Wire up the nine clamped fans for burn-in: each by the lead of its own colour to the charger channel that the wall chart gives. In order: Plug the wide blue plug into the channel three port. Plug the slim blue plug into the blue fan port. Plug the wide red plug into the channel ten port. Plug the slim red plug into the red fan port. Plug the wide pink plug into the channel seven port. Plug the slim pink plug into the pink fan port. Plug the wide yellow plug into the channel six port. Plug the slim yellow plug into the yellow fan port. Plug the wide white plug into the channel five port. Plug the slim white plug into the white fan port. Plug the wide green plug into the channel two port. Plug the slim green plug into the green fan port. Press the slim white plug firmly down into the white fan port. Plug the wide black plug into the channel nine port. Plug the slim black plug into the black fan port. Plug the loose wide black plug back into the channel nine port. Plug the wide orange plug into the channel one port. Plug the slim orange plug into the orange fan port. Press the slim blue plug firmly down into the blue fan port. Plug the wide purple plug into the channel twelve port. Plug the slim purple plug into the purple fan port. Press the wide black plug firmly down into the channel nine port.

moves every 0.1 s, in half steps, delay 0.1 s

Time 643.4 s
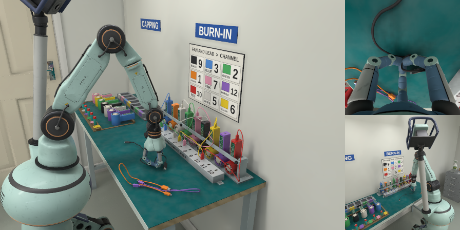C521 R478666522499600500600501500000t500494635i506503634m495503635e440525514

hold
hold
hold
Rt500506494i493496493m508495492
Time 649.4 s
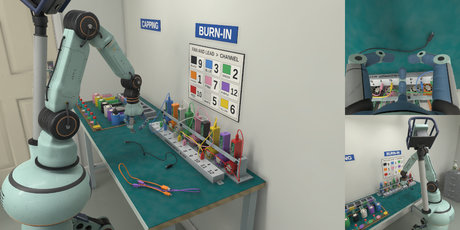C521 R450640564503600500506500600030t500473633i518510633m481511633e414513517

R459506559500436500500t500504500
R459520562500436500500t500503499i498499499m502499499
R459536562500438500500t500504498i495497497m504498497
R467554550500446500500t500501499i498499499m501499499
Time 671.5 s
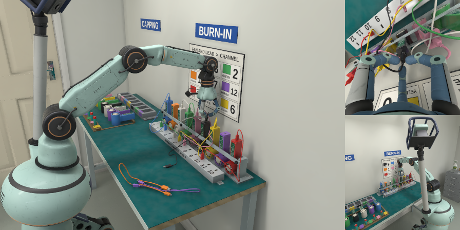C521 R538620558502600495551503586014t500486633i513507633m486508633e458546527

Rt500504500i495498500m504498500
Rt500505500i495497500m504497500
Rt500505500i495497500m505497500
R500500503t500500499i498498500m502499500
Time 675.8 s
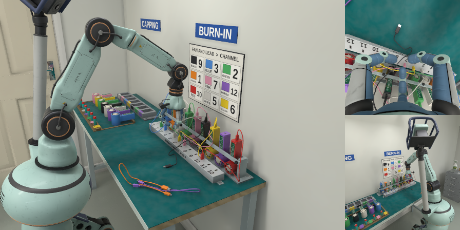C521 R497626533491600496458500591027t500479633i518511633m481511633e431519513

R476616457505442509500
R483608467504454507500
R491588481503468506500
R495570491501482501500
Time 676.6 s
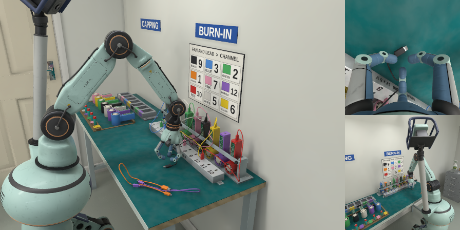C521 R492659524486599495423492564027t500479633i518511633m481511633e447530515

hold
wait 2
R498520491500504500500
R496540484500506500500
R498540486
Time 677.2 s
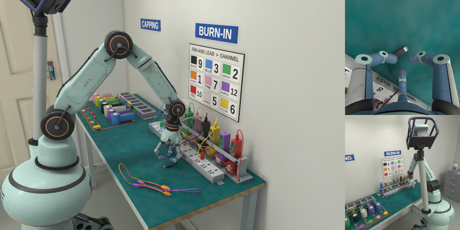C521 R492660523486599495424493565027t500479633i518511633m481511633e448531515

R500530494
R500520500
R499514501
hold
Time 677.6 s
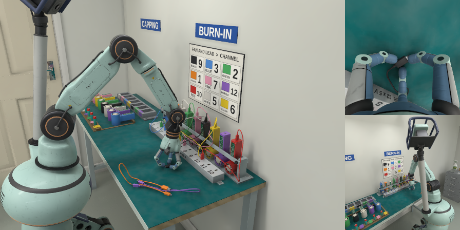C521 R492667522486599495425493566027t500479633i518511633m481511633e451534515

R500506500
Rm501500500
R500506500
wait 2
Rt500505500i496498501m504497500
hold
R500508500m504497500
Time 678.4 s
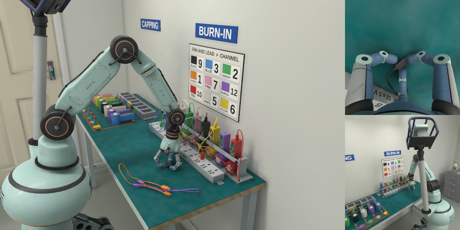C521 R492668522486599495425493566025t500480633i518510632m483510632e452535516

Rt500498500i496498501m504498500
Rm501500500
Rt500500499i500500501
Rt500503498i498499499m503499498
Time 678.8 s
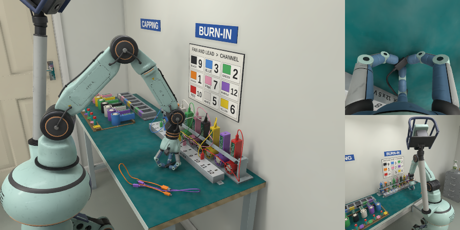C521 R492668522486599495425493566021t500481633i517510632m486508633e452535516

Rt500505498i495497498m506497496
Rt500505498i494496498m506496496
hold
Ri495497499
hold
Ri496498500
hold
R501500501
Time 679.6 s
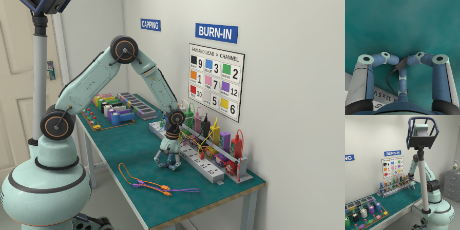C521 R492668522486599495425493566017t500483632i515509630m488508632e452535516

R500494500
R500482500
R500472500i498499499m504496497
R500466500t500502499i499500500m503497498
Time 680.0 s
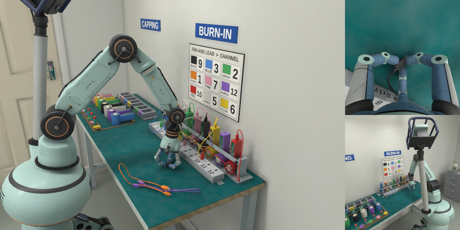C521 R492665522486599495425493566016t500483632i514508631m488508632e451534515

R500466500
R500474500
Rm503496498
hold
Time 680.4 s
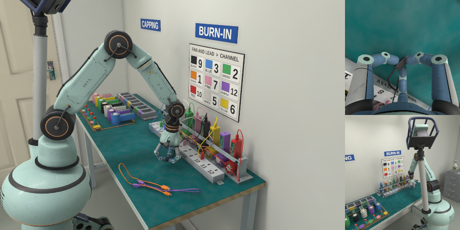C521 R492659522486599495425493566017t500483632i515508631m488508632e447530514

hold
R500480500497510497500t500503498i498499498
R500458500495520494500
R500442500491532487500
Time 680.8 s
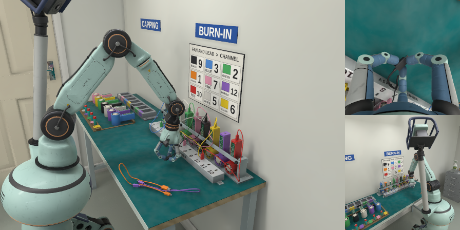C521 R492656522487599494428495570017t500483632i514508631m487508632e445529514

R500434500488544481500m504495497
R500432500488552478500t500504498i497499499
R501432499488556475500i496498498m506495496
R513450496490558474500t500505497
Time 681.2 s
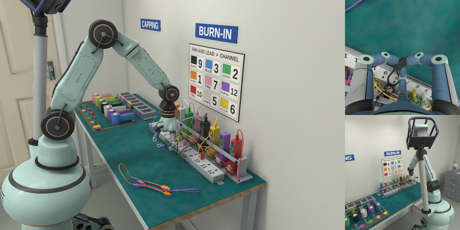C521 R492642521499599489456510589016t500483632i514508631m487507632e434520513

R528468496491560473500
R542492505496560472500m506495496
R553508519497558470500
R557516529498558469500
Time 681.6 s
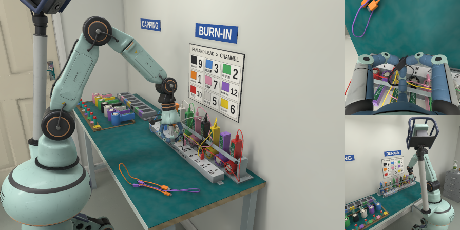C521 R499637521513597481502519598016t500483632i514508631m488507632e429518513

R561520534500558467500t500505498i496497498m506496496
R566526537503556465500i495497497m507496496
R572536540504552466500t500506498
R565548535504534478500m507495495
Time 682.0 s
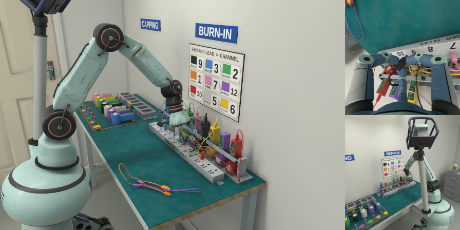C521 R514641529526593473546512588016t500483632i514508631m488508632e437524519

R554556529502514487500t500506497
R533552518
R517542509501500499500
R507524505t500505497i495497497m506495496
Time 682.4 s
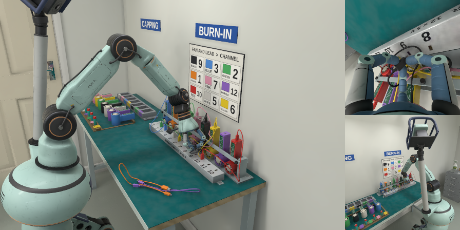C521 R524652534530591471557508582016t500484632i514509631m488508632e447534525

Rt500504498i496497498m505496497
hold
hold
R507508493504498502500
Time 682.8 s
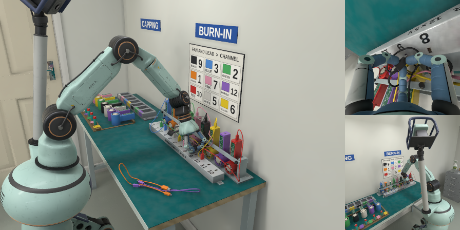C521 R524654534530591471557507582016t500484632i514508632m488508632e449536526

R513514488510496505500
R512514489508498503500
R509510495
R503506497497500503500
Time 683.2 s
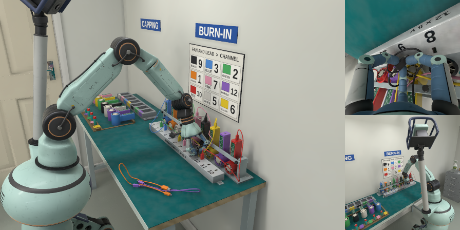C521 R526657533529593476555504583016t500484632i514508632m488508632e451537524

R499506496495500507500
R499506499494500511500t500505498m507495496
R498504504492500515500t500506497i495496497m508495495
R498500510492500515500
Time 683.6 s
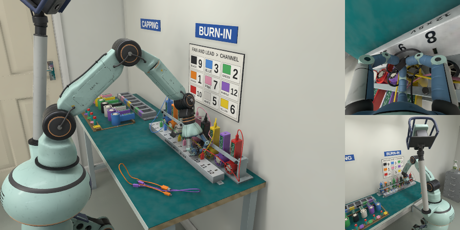C521 R526657533523593473555510583016t500484632i513509631m487508633e452539525

R497498511494500514500
R497496511497500511500
R497496511498500507500t500504498i498499498m504495497
R497496511500500503500
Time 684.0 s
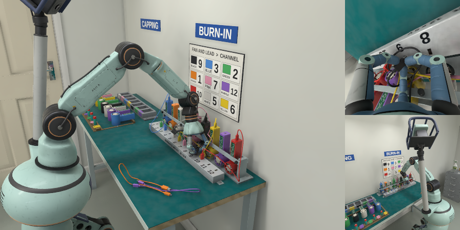C521 R525656535514594470553518583013t500484632i512507631m489509632e455542527

R495498510501500501500
R497498506i498499499
hold
hold
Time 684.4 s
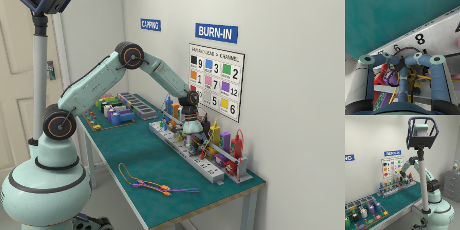C521 R525656537513595470553518583014t500484632i512507631m489509632e454542527

hold
R500496500
R499494499
R496496490499500499500
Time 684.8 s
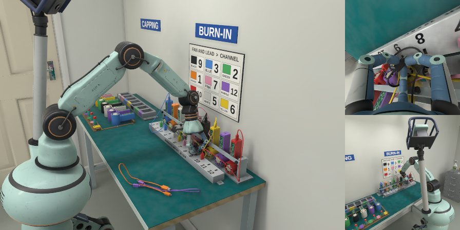C521 R525656537513595470553518583014t500484632i512507631m489509632e454542527

R494498481497500497500
R491500478497500497500
R491502478497500497500
R493506487
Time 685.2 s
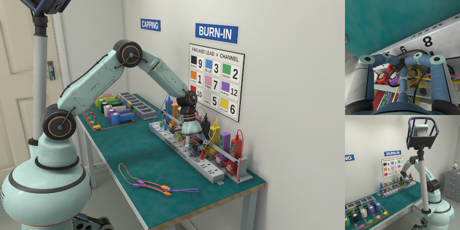C521 R523655533515594469553519583014t500484632i512507631m489509632e453540526

R500508497
R507508505
R514504509
R518500511
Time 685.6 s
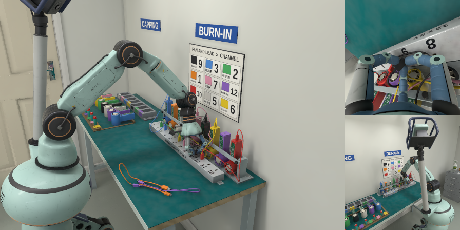C521 R524656532516594468553519582014t500484632i512507631m489509632e453541526

R519500509
R517500509
R514500509
R508500506
